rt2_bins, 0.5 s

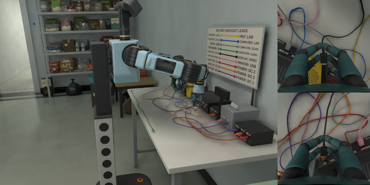R 469 -122 91, -4 2 -100, 47 89 0, 0, tips 19 -2 130, 19 7 132, -19 16 130, -19 -14 130. L 467 229 101, -4 -2 -100, -55 84 0, 0, tips 18 0 130, 19 -8 132, -19 -15 130, -19 15 130. Base. Camera -108 -1302 560, 17 94 -29, 98 -19 -3

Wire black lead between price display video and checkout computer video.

0 130 124 113 128 129 182 255 128 128 128 128 128 128 128 128 128 128 128 128 129 41 122 127 128 58 255 128 128 128 128 128 128 128 128 128 128 128 128 128 128 128
